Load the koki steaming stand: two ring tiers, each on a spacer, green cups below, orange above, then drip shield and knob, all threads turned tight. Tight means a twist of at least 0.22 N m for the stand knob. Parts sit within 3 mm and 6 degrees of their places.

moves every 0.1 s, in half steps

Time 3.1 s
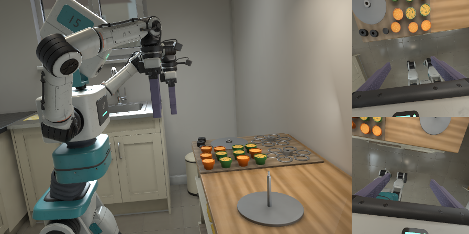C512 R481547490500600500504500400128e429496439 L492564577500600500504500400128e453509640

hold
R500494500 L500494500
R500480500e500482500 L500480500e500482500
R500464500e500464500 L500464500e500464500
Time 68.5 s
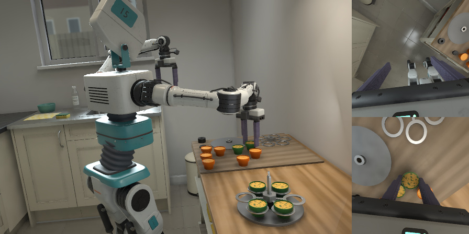C512 R579614588500600500562500421053e544548522 L485553680500600500568500427128e414498703

R501424467
R502446437500498500500
R502474410500496500500
R501492398500496502500
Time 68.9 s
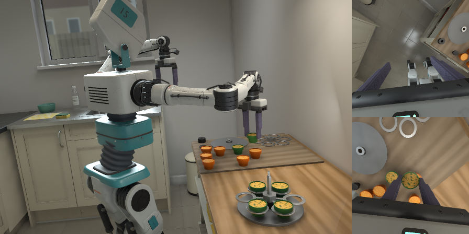C512 R580602575501600500563500422053e540544512 L485553681500600500568500427128e414498703

R502496396500496502500
R502498396500496500500
R502498396500496500500
R500498395
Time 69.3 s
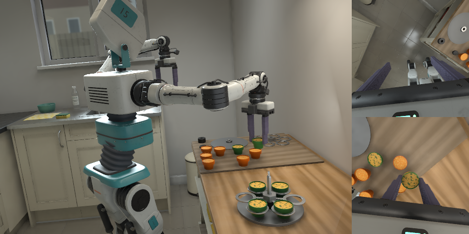C512 R580602553500600501565500424053e528539498 L485553680500600500568500427128e414498703

R502498394498496500500
R502498396498496500500
R502498396e454486467
R502498396500496500500e457492472
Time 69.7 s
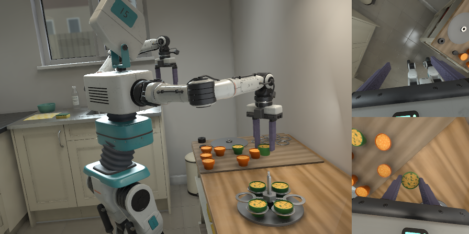C512 R580601533500600500567500426053e517534488 L485553680500600500568500427128e414498703

R502498396
R502498396498496500500
R502498396
R502498396498496500500
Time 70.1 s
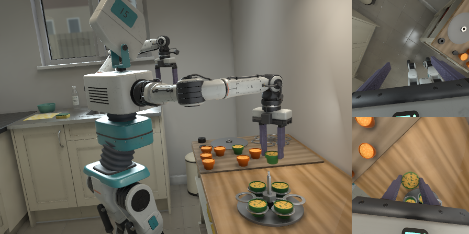C512 R580601507500600500569500428053e508531484 L485553680500600500568500427128e414498703

R502498396
R502498396500496500500
R502498396498496500500
R504500396498496500500
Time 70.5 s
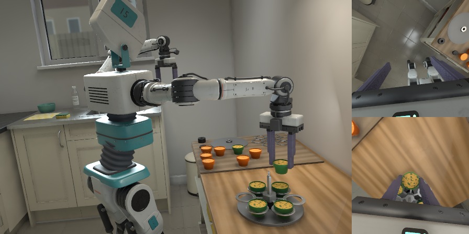C512 R580601484500600500571500430053e505530482 L485553680500600500568500427128e414498703

R503502398498496500500
R502510404
R501520414498498500500
R502532445498498500500
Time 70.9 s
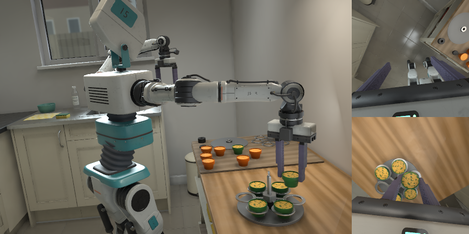C512 R580603463500600500573500431053e508532484 L485553680500600500568500427128e414498703

R503538478
R501526496
hold
hold
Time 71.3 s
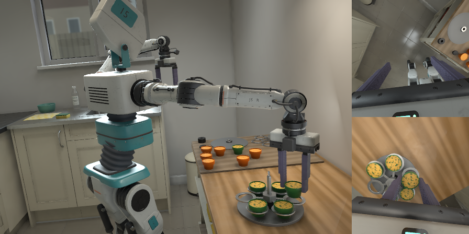C512 R580608460500600500573500432053e509533484 L485553680500600500568500427128e414498703

hold
R501508502
R501516502
R501526502
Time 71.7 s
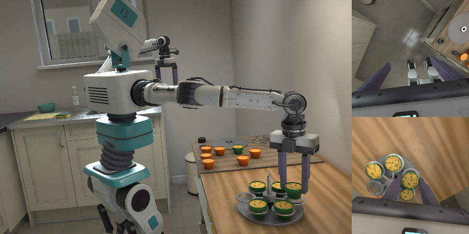C512 R580610460500600500573500432053e509534484 L485553680500600500568500427128e414498703

R500534500
R502532500
R500522500500500500511
R500510500
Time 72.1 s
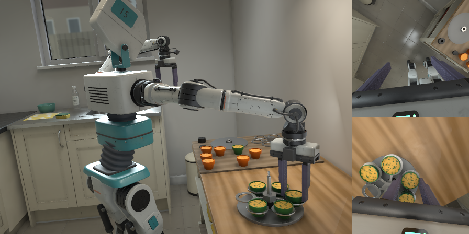C512 R581617460500600500573500432053e511535485 L485553680500600500568500427128e414498703

hold
hold
hold
hold
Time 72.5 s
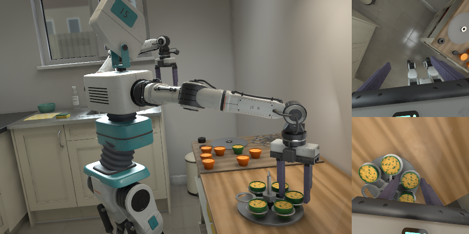C512 R581617460500600500573500432064e511535485 L485553680500600500568500427128e414498703

R500496500
R500476500
R499456506
R493454537
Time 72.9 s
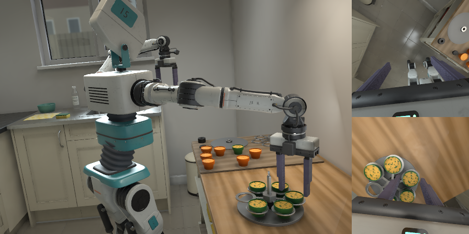C512 R580611462500600500573500432064e510534484 L485553680500600500568500427128e414498703

R490464571
R486480595e466490486
R484494603e474496490
R486500606e487496495
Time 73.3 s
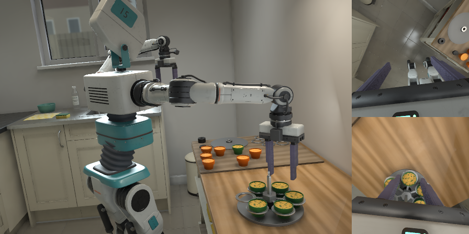C512 R578607482501600499573499432064e503531481 L485553680500600500568500427128e414498703

R485500607e496496499
R487502610e502502500
R485502607e513502505
R485502607e521500509
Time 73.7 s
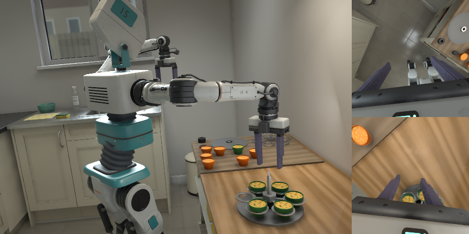C512 R575607506500600499573499432064e503531482 L485553680500600500568500427128e414498703

R485504607e522508509
R485502607
R486502606
R486502606
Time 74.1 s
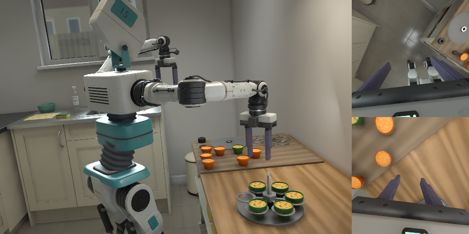C512 R572608529501600499573499432064e510532485 L485553680500600500568500427128e414498703

R486502606
R485502607
R486502606
R486502606
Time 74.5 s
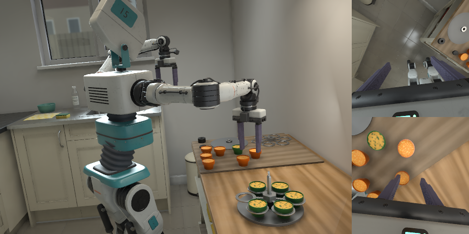C512 R569608552500600499573499432064e522536492 L485553680500600500568500427128e414498703

R485502607
R486502606
R486504606
R488504604
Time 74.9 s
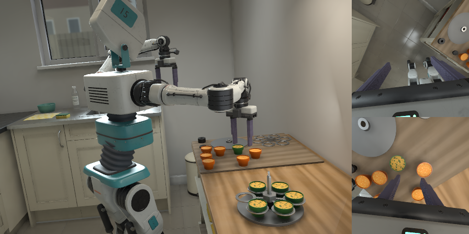C512 R566609575500600499573499432064e535542505 L485553680500600500568500427128e414498703

R488508596e546520568
R491520568e529512550
R495528540
R496522516
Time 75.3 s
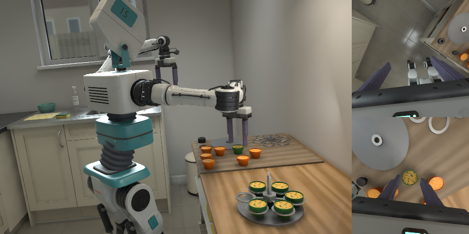C512 R564613588500600499573499432064e542546517 L485553680500600500568500427128e414498703

R499508504
hold
hold
R499512498
R499524498
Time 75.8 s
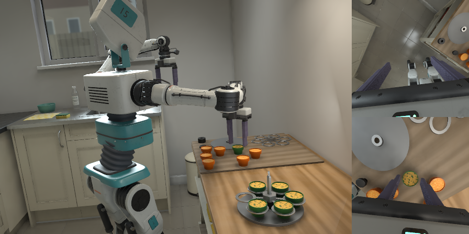C512 R564614589500600500573500432064e542546517 L485553680500600500568500427128e414498703

R499524498
R500518498
R500510500
R500504500
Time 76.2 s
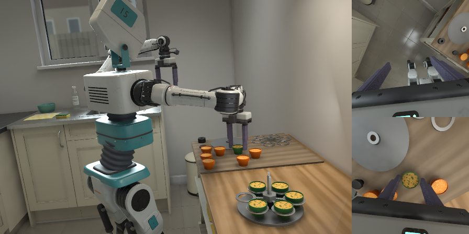C512 R564618588500600499573500432064e542547517 L485553680500600500568500427128e414498703

hold
R500500500500500500486
hold
hold
hold
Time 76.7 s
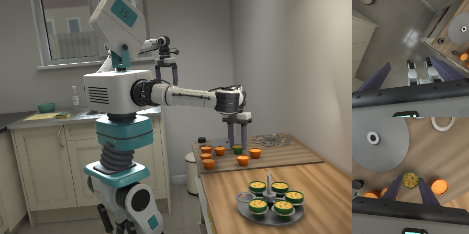C512 R564619588500600500573500432053e542547517 L485553680500600500568500427128e414498703

R499496498
R497482487
R496464472
R492454445
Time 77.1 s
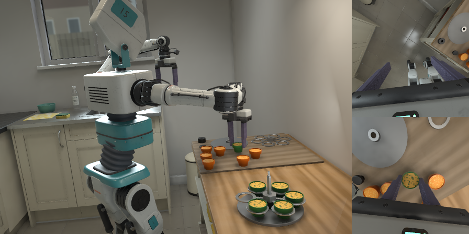C512 R563613584500600500573500432053e541546514 L485553681500600500568500427128e414498703

R488454419
R487462405
R484472400
R485482398
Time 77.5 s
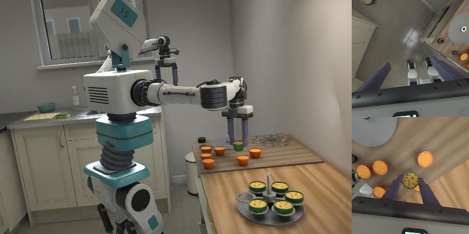C512 R560606563501600500573500432053e528539498 L485553680500600500568500427128e414498703

R485490396e419470432
R483494396e417474442
R483496396e412476447
R485498396e412476455
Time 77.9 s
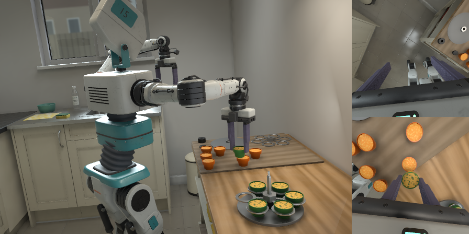C512 R556605540500600500573500432053e510532484 L485553680500600500568500427128e414498703

R486498394e414482464
R486496394e420484473
R483496396
R485498396
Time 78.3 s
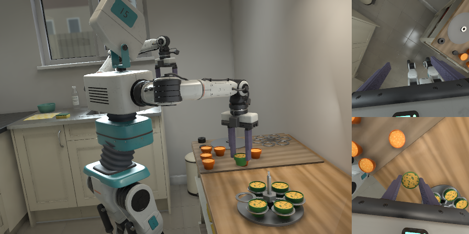C512 R553604517500600500573500432053e491529478 L485553680500600500568500427128e414498703

R486498394
R486498394
R485496396
R485498396e456506496
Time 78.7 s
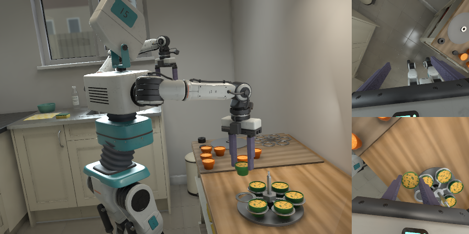C512 R549604494500600500573500432053e478526477 L485553680500600500568500427128e414498703

R486500394
R485502396
R485506406
R489518432
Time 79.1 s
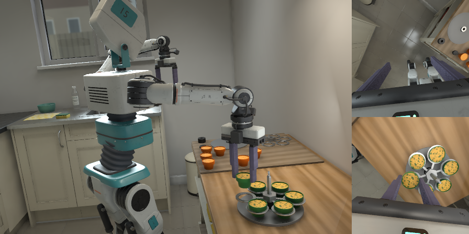C512 R546605473500600500573500432053e472528476 L485553680500600500568500427128e414498703

R495526460
R498518483
R501506496
hold
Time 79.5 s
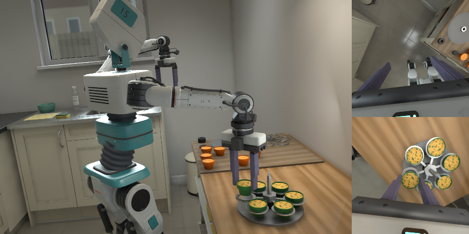C512 R545608470500600500573500432053e471529476 L485553680500600500568500427128e414498703

hold
R502508500
R502516500
R502528500
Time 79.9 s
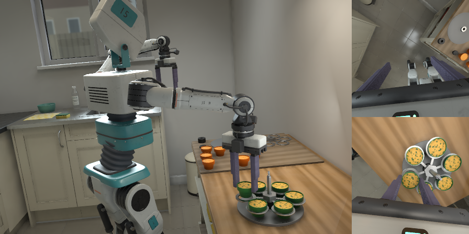C512 R546611470500600500573500432053e472530476 L485553680500600500568500427128e414498703

R502536500
R500532500
R500522500500500500511
hold
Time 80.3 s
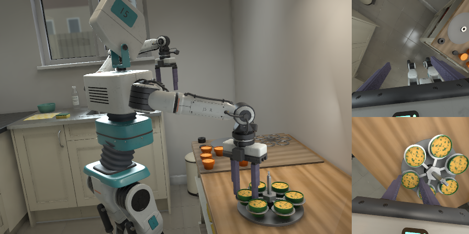C512 R546617470500600500573500432053e473532476 L485553680500600500568500427128e414498703

hold
hold
hold
hold
R500496500
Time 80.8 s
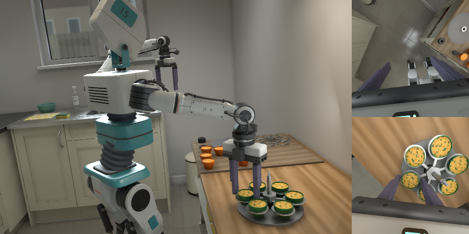C512 R546617470500600500573500432064e473532476 L485553680500600500568500427128e414498703

R500478502
R498458510
R494454542e483486502
R491462576e483488502
